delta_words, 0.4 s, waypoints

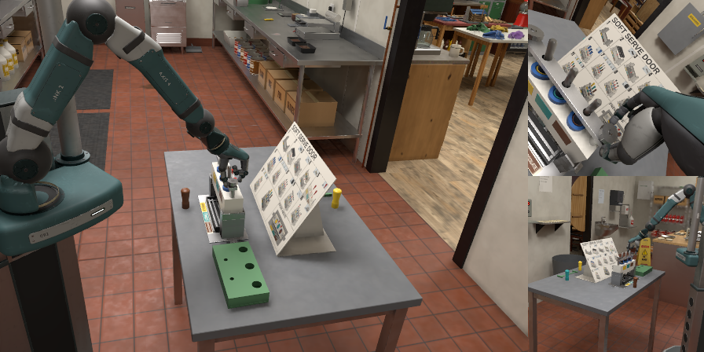R -42 661 1149, 0 100 0, 87 0 49, 21, tips 11 20 124, 20 68 125, 6 44 70. Base. Camera 1714, 4 49 87, 100 -7 0

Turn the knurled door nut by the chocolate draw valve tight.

R right 0 close 19t492515499i508486498m500500499 B500500500
